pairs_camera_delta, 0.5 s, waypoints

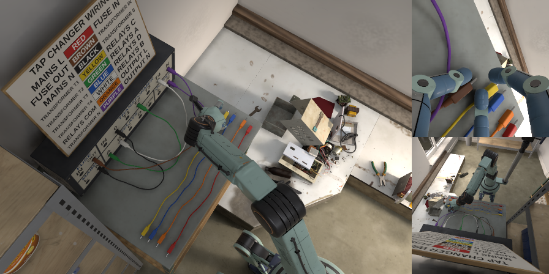R 41 -88 1366, 25 -29 92, 96 -6 -28, 23, tips 0 -20 147, 17 10 146, -15 10 146. Base. Camera 1246, 7 -39 -92

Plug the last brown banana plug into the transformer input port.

position x=-15 y=+23 z=-4 rotation rx=-0.1 ry=+0.0 rz=+0.0 grip=+1 thumb thumb_x=+0 thumb_y=+0 thumb_z=+0 index index_x=+0 index_y=+0 index_z=+0 middle middle_x=-3 middle_y=-1 middle_z=+1
